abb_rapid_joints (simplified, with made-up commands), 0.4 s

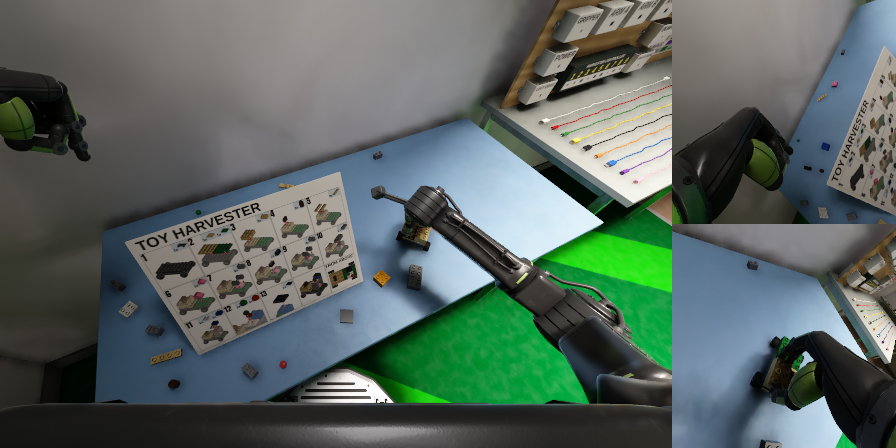R joints 35 31 -49 98 11 -86 71, 525 -203 823, 0 0 -100, 90 -44 0, 43, tips 15 17 124, 24 75 125, 6 75 125, -10 43 56, -22 41 51. L joints 71 84 -37 119 90 -87 25, 397 358 1170, -1 -1 -100, -99 17 0, 0, tips 21 -43 81, 18 -44 123, 6 -43 75, -10 -40 66, -22 -39 60. Torso joints 456. Base. Head 0 54. Camera 96 2 1415, 59 0 -81, 0 -100 0
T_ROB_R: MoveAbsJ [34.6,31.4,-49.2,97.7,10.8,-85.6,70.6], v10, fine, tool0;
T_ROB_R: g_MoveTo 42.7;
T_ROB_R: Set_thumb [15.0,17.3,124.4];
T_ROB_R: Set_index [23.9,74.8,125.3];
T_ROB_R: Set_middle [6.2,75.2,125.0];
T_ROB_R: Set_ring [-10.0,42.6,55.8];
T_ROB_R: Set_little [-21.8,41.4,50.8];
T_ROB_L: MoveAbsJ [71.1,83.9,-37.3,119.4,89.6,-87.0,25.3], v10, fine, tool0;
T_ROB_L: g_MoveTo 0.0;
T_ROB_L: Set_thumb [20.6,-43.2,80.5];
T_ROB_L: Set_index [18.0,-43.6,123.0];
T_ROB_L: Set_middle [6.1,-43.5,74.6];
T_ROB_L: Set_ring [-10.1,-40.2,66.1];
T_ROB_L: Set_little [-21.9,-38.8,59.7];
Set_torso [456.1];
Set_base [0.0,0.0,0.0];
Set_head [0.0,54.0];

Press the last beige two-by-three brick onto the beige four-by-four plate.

T_ROB_R: MoveAbsJ [34.5,31.3,-49.2,97.6,10.7,-85.8,70.8], v10, fine, tool0;
T_ROB_R: g_MoveTo 27.9;
T_ROB_R: Set_thumb [15.0,33.3,121.4];
T_ROB_R: Set_index [22.7,66.9,123.9];
T_ROB_R: Set_middle [6.2,68.1,124.0];
T_ROB_R: Set_ring [-10.1,42.8,55.5];
T_ROB_R: Set_little [-21.4,41.4,50.7];
T_ROB_L: Set_thumb [20.9,-44.5,79.9];
T_ROB_L: Set_index [18.0,-44.3,122.8];
T_ROB_L: Set_middle [6.0,-43.2,74.9];
T_ROB_L: Set_ring [-10.2,-39.9,66.4];
T_ROB_L: Set_little [-22.0,-38.4,59.8];
